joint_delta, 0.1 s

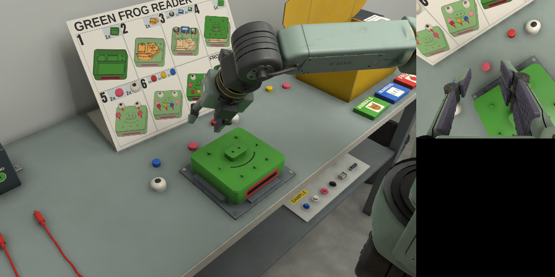R joints 71 107 -69 135 -95 79 99, 673 9 107, 56 1 -83, -40 -87 -28, 45. Torso joints 546. Camera 162 342 555, 64 -42 -64, -56 -83 -1

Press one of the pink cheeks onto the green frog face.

R486497452503422457341500
